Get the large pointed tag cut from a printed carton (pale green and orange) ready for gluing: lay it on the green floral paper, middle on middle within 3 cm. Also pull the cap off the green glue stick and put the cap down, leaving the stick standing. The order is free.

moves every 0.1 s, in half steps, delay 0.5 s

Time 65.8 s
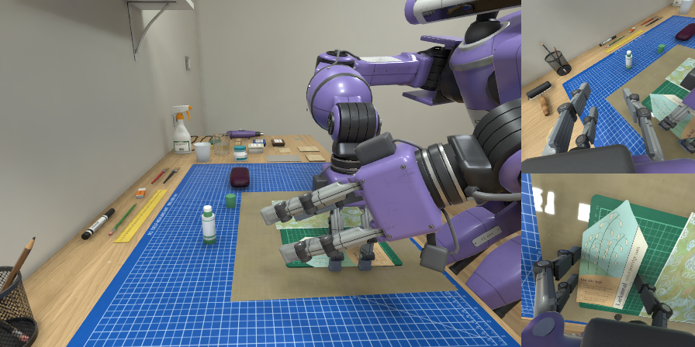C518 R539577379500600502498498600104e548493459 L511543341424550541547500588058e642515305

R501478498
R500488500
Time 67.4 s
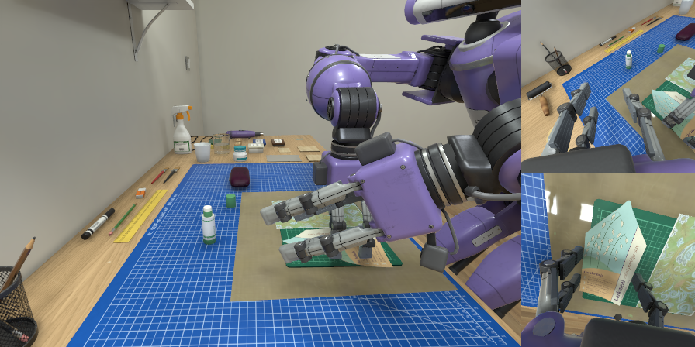C518 R539572379500600501498499600097e548491460 L511543341424550541547500588058e642515305

hold
hold
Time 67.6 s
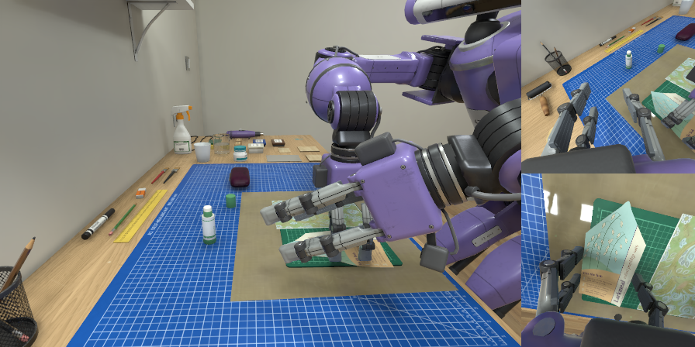C518 R539573379500600500498500600097e547491461 L511543341424550541547500588058e642515305

hold
hold
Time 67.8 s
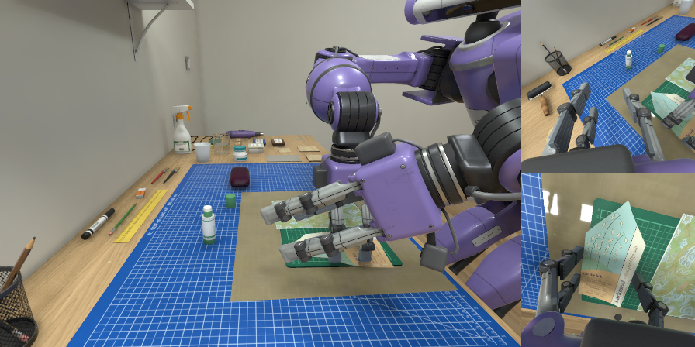C518 R539573379500600500498500600105e548491461 L511543341424550541547500588058e642515305

hold
hold
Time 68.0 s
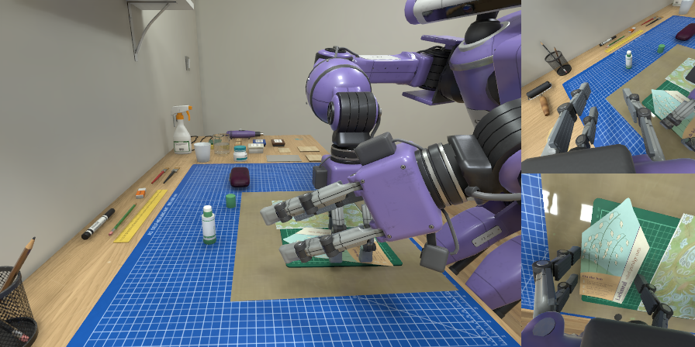C518 R539573379500600500498500600106e548491461 L511543341424550541547500588058e642515305

hold
hold
R500500500500500500508
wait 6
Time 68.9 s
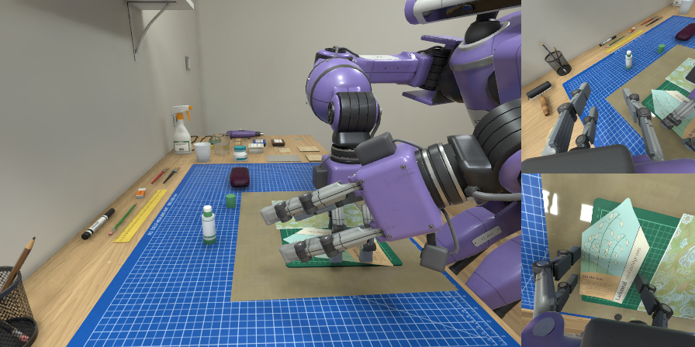C518 R539573379500600500498500600106e548491461 L511543341424550541547500588058e642515305

hold
hold
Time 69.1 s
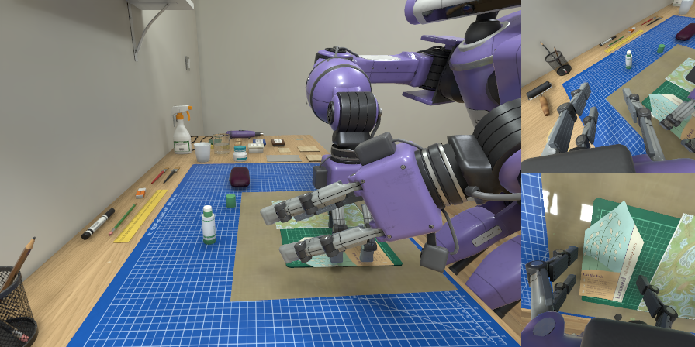C518 R539573379500600500498500600114e548491461 L511543341424550541547500588058e642515305

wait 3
R501500503498498499492
R503502503496496499500
R503506503
R499508502
R500512500
R500512500
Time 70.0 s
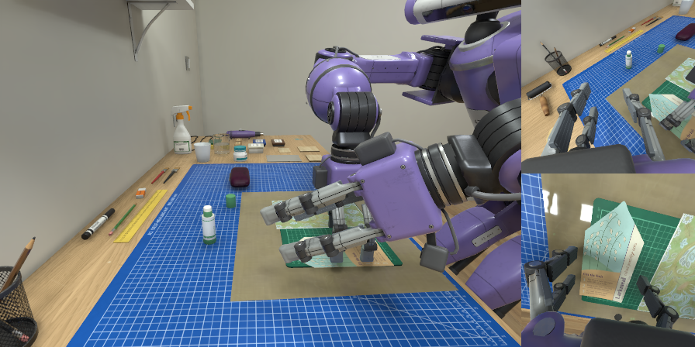C518 R539573379500600500498500600114e547491461 L511543341424550541547500588058e642515305

R500510500
R500508500499500502500
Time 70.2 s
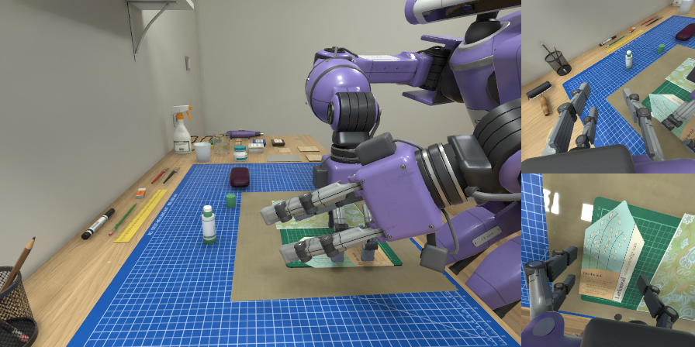C518 R539573380501600498496502600114e547492462 L511543341424550541547500588058e642515305

R500506500
R501504498
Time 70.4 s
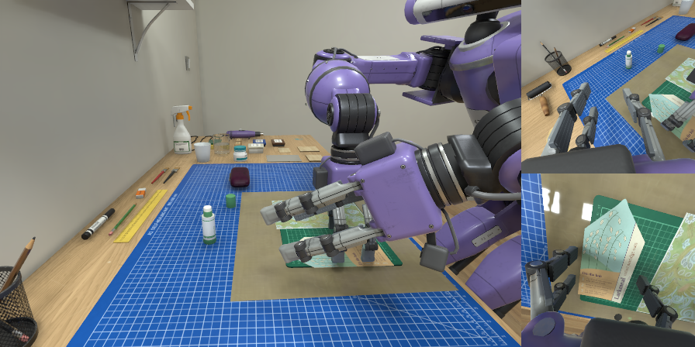C518 R539574380501600498496502600106e547493462 L511543341424550541547500588058e642515305

R499502497
R499502496
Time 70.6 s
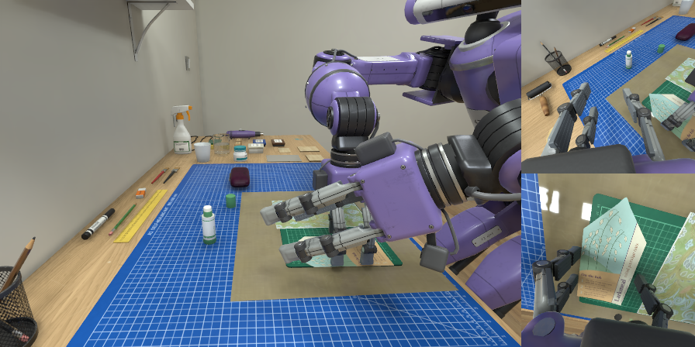C518 R539576380501600499496501600106e547493462 L511543341424550541547500588058e642515305

R499502496504500499500
R502502494506500500500
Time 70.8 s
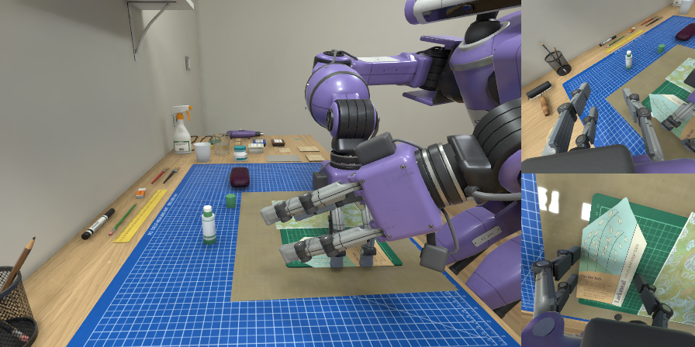C518 R540577380500600498496502600106e547494462 L511543341424550541547500588058e642515305

R502502494504500499500
R499502497
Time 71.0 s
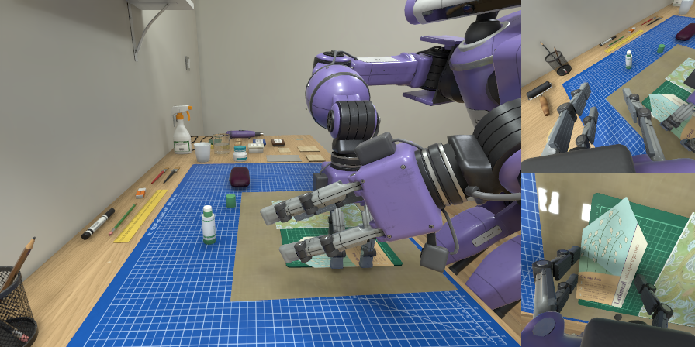C518 R540577379500600498496502600106e547494462 L511543341424550541547500588058e642515305

R499500497502500501500
R501500498
